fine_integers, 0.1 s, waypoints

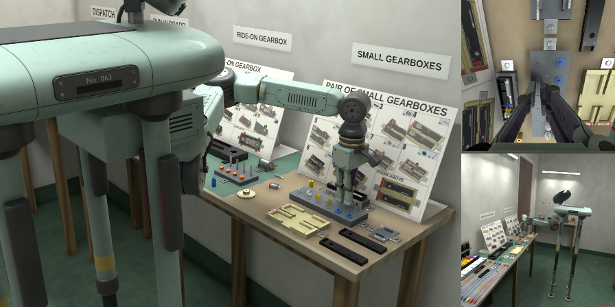R 684 -105 46, -1 0 -100, -100 1 1, 8. Base. Camera -285 -774 628, 60 71 -37, 76 -65 -1
68353,-10525,4619,22082,-22275,-33,769,0,0,0

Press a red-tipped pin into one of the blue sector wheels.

68343,-10533,4611,22083,-22281,-8,886,-48,7,4
